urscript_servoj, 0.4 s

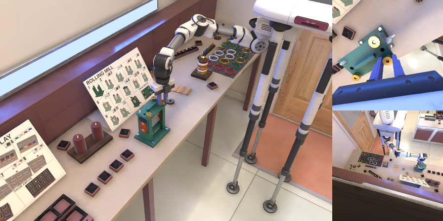R joints -37 110 -105 68 -66 84 119, 460 592 201, 0 0 -100, -32 -95 0, 24. Torso joints 633. Base. Camera -190 1481 1110, 43 -61 -66, -82 -58 0
servoj([-0.6405, 1.9116, -1.8317, 1.1828, -1.1586, 1.4700, 2.0800])
rq_move(200)
set_torso([0.633])
set_base([0.000, 0.000, 0.0000])

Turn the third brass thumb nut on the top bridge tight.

servoj([-0.6510, 1.9427, -1.8838, 1.1819, -1.1089, 1.4420, 2.6180])
rq_move(165)
set_base([0.000, 0.000, 0.0002])
